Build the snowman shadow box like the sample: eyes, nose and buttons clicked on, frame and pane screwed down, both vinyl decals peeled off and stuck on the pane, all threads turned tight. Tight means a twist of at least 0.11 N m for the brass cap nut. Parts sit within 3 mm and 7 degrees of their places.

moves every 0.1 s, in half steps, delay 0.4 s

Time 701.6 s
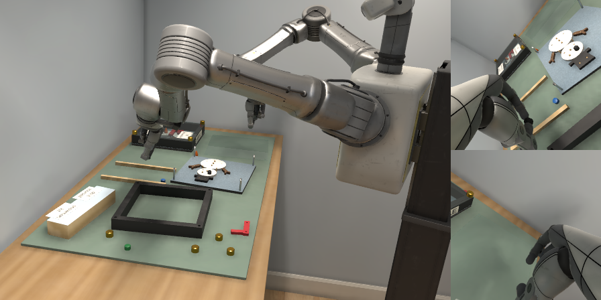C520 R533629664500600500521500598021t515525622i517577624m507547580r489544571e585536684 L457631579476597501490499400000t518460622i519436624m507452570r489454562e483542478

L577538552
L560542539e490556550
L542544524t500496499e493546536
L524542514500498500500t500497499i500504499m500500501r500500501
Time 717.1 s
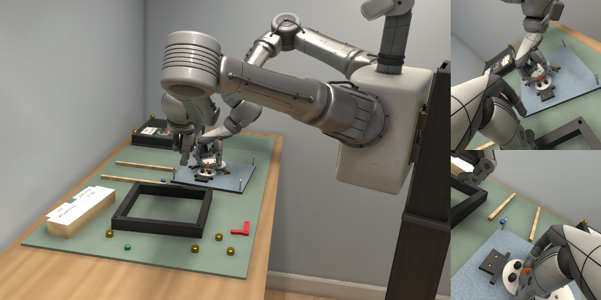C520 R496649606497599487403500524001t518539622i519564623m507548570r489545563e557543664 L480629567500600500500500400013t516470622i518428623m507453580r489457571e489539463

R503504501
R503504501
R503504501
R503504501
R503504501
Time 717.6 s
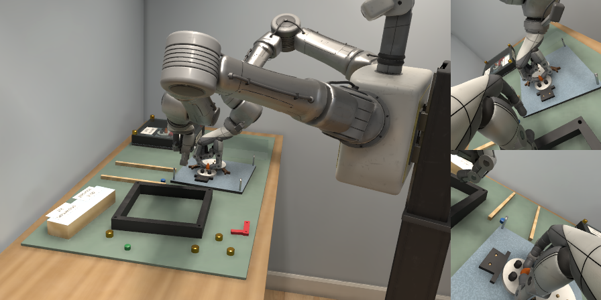C520 R496650606497599487403500524001t518539622i519564623m507548570r489545563e556544664 L480629567500600500500500400013t516470622i518428623m507453580r489457571e489539463

R503504501
R503504501
hold
hold
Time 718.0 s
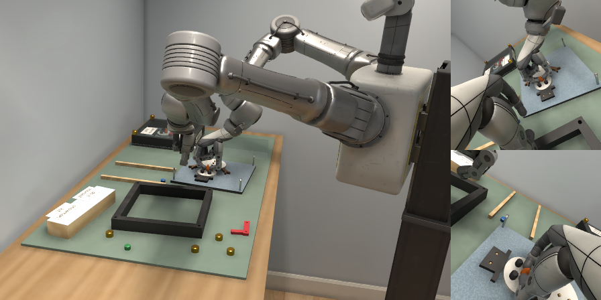C520 R496651606497599487403500524001t518539622i519564623m507548570r489545563e556545664 L480629567500600500500500400013t516470622i518428623m507453580r489457571e489539463

R503498501
R503492501
R503490501
R503490501
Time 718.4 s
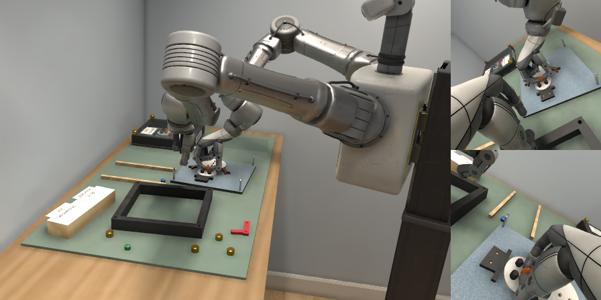C520 R496651606496599487403500524001t518539622i519564623m507548570r489545563e556545664 L480629567500600500500500400013t516470622i518428623m507453580r489457571e489539463

R503492501i500495498r500501499
R503494501
hold
hold
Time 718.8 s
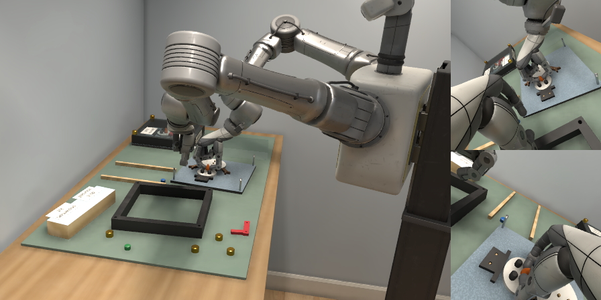C520 R496650606497599487403500524001t518539622i519564623m507548570r489545563e557544664 L480629567500600500500500400013t516470622i518428623m507453580r489457571e489539463

hold
R503500501
R503502501
R503504501
R503506501
R500506500
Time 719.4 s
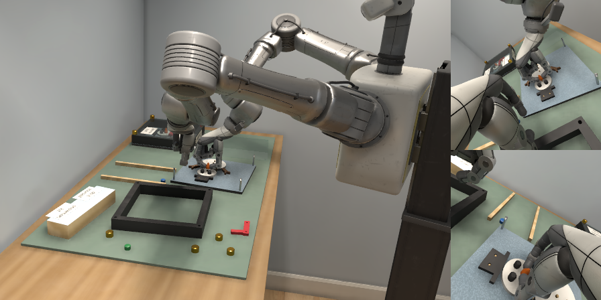C520 R496649606497599487403500524001t518539622i519564623m507548570r489546562e557544664 L480629567500600500500500400013t516470622i518428623m507453580r489457571e489539463

R500504500
hold
R504500500
hold
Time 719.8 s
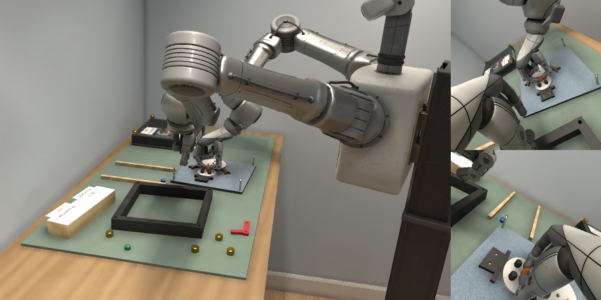C520 R496651606497599487403500524001t518539622i519564623m507548570r489546562e556545664 L480629567500600500500500400013t516470622i518428623m507453580r489457571e489539463

R505498501
hold
R504500502
R503502501
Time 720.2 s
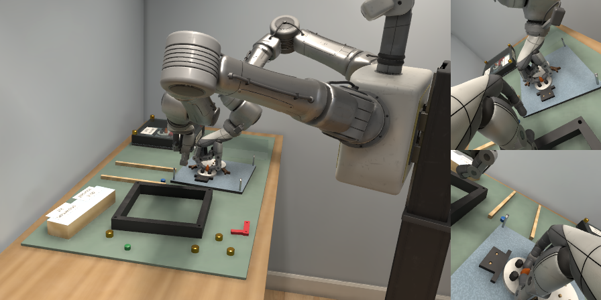C520 R496651606497599487403500524001t518539622i519564623m507548570r489546562e556545664 L480629567500600500500500400013t516470622i518428623m507453580r489457571e489539463

hold
R502500499
hold
hold
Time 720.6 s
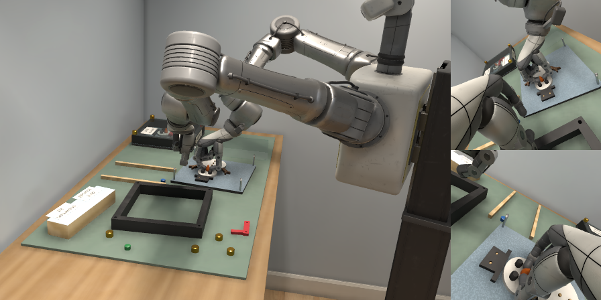C520 R496651606497599487403500524001t518539622i519564623m507548570r489546562e556546664 L480629567500600500500500400013t516470622i518428623m507453580r489457571e489539463

hold
Rt500502500i500498499
Rt500500499i500499500
Rt500499500i500501500
hold
Rt500499500i500501500
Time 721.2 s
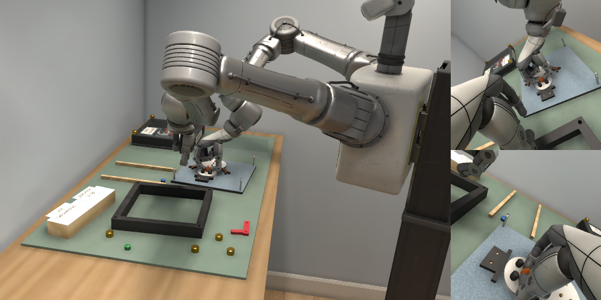C520 R496652606497599487403500524001t518538622i519564623m507548570r489546562e556546664 L480629567500600500500500400013t516470622i518428623m507453580r489457571e489539463

Rt500499500i500502500
Rt500498500i500503500
Ri500502500
Rt500498500m500499504r500499503
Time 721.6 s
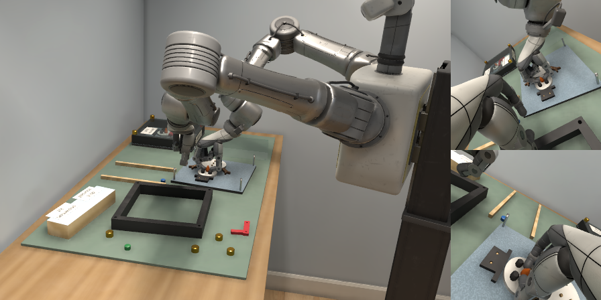C520 R496652606497599487403500524003t517537622i519565623m507548570r489546562e556546664 L480629567500600500500500400013t516470622i518428623m507453580r489457571e489539463

Rm500500506r500499506
R503496501m500500507r500499506
R502492503t500499500m500500506r500499505
R500490504r500499504
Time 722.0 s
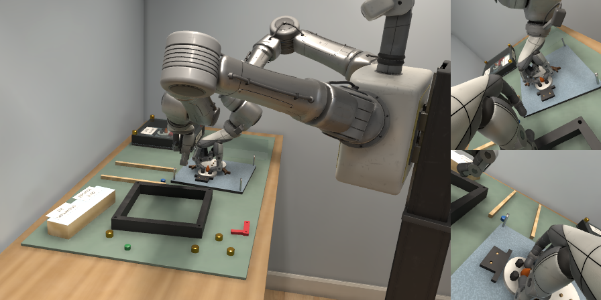C520 R496652606497599487403500524006t517535622i519567623m507548570r489546562e556546664 L480629567500600500500500400013t516470622i518428623m507453580r489457571e489539463

R501490502r500499503
Rm500500502
hold
hold
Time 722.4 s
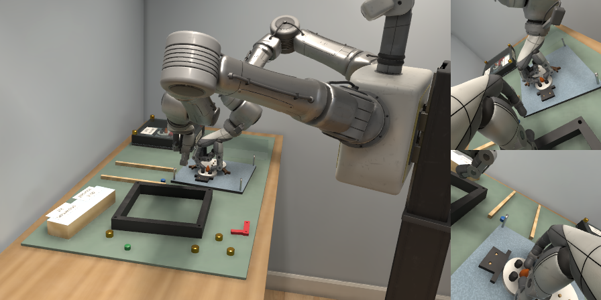C520 R496651607497599487403500524007t517534622i519567623m507547578r489544569e557545664 L480629567500600500500500400013t516470622i518428623m507453580r489457571e489539463

R503498501t501503500i500497500
Rt501504500i500496500
Rt501504500i500496500
Rt501504500i501495500
Rt501504500i501495500
R503498501t501504500
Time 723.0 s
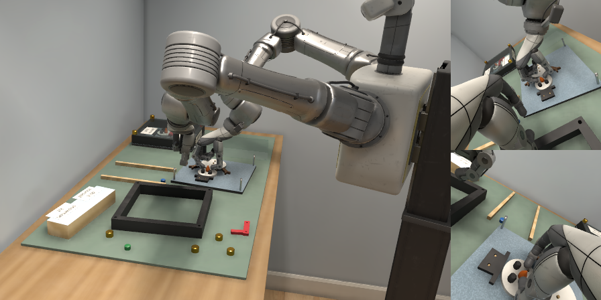C520 R496650606497599487403500524005t517535622i519566624m507547580r489544571e557544664 L480629567500600500500500400013t516470622i518428623m507453580r489457571e489539463

Rt500505498i500495497
Rt502518492i503483490m500500497r500500498
Rt504529485i506474481r500500497
Rt504533482i507471478m500500496r500500497
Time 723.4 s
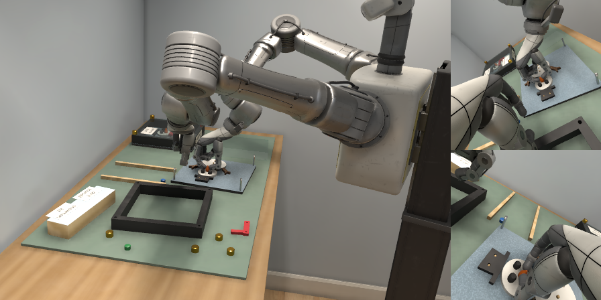C520 R496650606497599487403500524000t518539622i519561624m507547580r489544571e557544664 L480629567500600500500500400013t516470622i518428623m507453580r489457571e489539463

Rt504533481i507470477m500500497r500500497
Rt503529485i506473482m500500497r500500497
R503500501t503524489i505477486m500500497r500500497
R503502501t502518492i504482490m500500497r500500497
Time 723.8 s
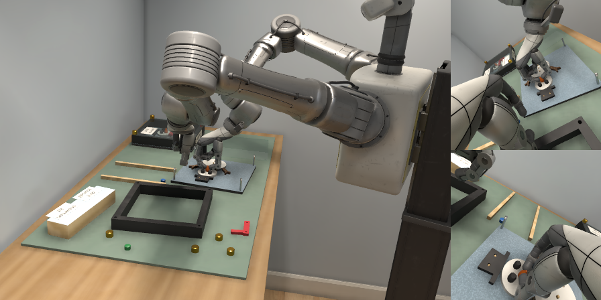C520 R496650606497599487403500524000t518539622i519561624m507547578r489544569e557544664 L480629567500600500500500400013t516470622i518428623m507453580r489457571e489539463

R503508501t502518492m500500497r500501497
R503514501t502521490i504479487m500500497r500501497
R503520501t502524488i505477485m500500497r500501497
R503524501t503528486i506474483m500500497r500501498
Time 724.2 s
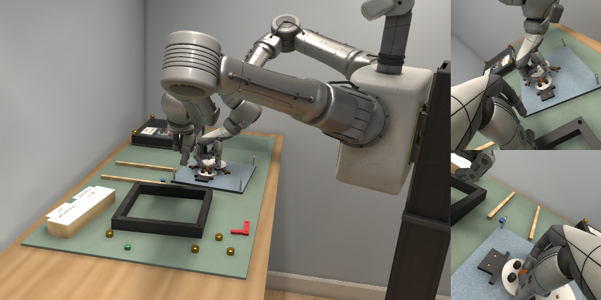C520 R496650606497599487403500524000t518540623i519561624m507547574r489544565e557544664 L480629567500600500500500400013t516470622i518428623m507453580r489457571e489539463

R503526501499500498500t504531484i506472480m500501497e491518496
Rt505534482i507470477r500502499e493512495
Rt504534483i507470478 Le500494507
Rt504534483
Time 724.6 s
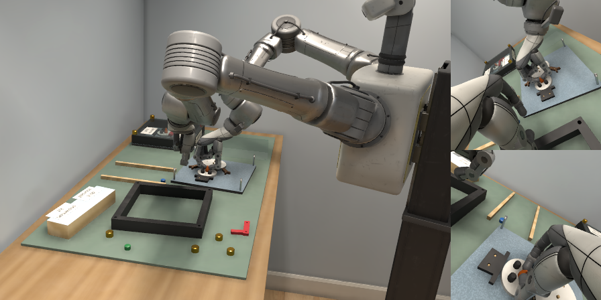C520 R495651607496599487403499524000t518539622i520561623m507547570r489545561e556545664 L480629567500600500500500400013t516470622i518428623m507453580r489457571e489539463

Rt504534483
Rt504534483
R504518500t502518493i503483491 L493504508499492498500t500501500
R504508500t500501500i500499500 L483512522501480497500
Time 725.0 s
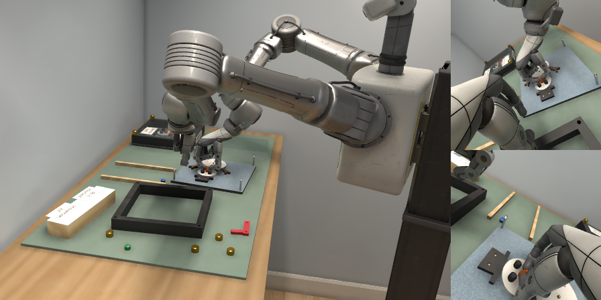C520 R495651606496599487403499524000t518539621i519561623m507548568r489547560e556545664 L480629567500600500500500400013t516470622i518428623m507453580r489457571e489539464

R504500500t500499500i500501500 L471526533501464495500
R504494500 L462538538501446495500
R504478500t500498500i500502500 L461544541503432494500
R504458500t500498500 L462546543506426494500
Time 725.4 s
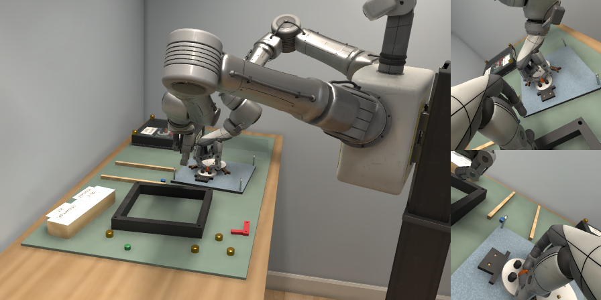C520 R495651607496599487403500524000t518538621i520561623m507548568r489547560e556544664 L479630568501600500505500400013t516470622i518428623m507453580r489457571e487541465

R498452513500502500500t499494500i499507500m500499505r500498505 L464548542507428496500
R488460535502504499500t499493501i498509501m500498508r500497507 L465544539507436496500e482572552
R481458555503506498500m500498508r500497507 L467536535505448497500
R475440568504508500500m499500507r500499506e530454508 L474524531504464500500
